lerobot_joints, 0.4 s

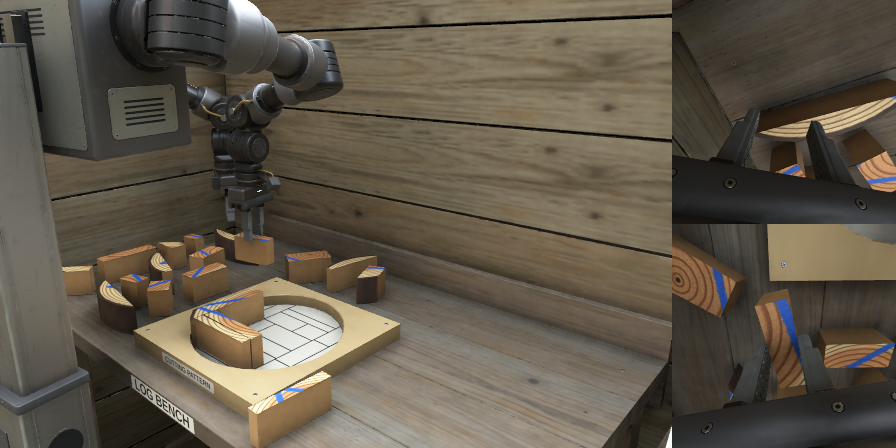R joints 80 -6 -112 80 -67 -7 82, 461 21 136, 1 0 -100, -100 -8 -1, 29. L joints 80 17 -119 55 -58 10 -87, 618 260 109, 0 0 -100, -65 -76 0, 49. Torso joints 945. Base. Camera -500 -913 556, 78 56 -29, 58 -81 -1
{"right_j1.pos": 79.8, "right_j2.pos": -5.9, "right_j3.pos": -112.2, "right_j4.pos": 80.1, "right_j5.pos": -67.5, "right_j6.pos": -6.8, "right_j7.pos": 81.9, "right_grip.pos": 27, "left_j1.pos": 80.1, "left_j2.pos": 17.4, "left_j3.pos": -119.4, "left_j4.pos": 55.3, "left_j5.pos": -57.6, "left_j6.pos": 9.6, "left_j7.pos": -87.3, "left_grip.pos": 45, "t1.pos": 945.3, "forward.pos": 0.0, "left.pos": 0.0, "turn_left.pos": 0.0}

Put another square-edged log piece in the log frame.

{"right_j1.pos": 83.1, "right_j2.pos": 5.1, "right_j3.pos": -111.7, "right_j4.pos": 87.9, "right_j5.pos": -67.4, "right_j6.pos": -6.1, "right_j7.pos": 84.7, "right_grip.pos": 18, "left_j1.pos": 76.1, "left_j2.pos": 18.3, "left_j3.pos": -107.0, "left_j4.pos": 50.7, "left_j5.pos": -65.0, "left_j6.pos": 2.8, "left_j7.pos": -49.9, "left_grip.pos": 45, "t1.pos": 943.6, "forward.pos": 0.0, "left.pos": 0.0, "turn_left.pos": 0.0}
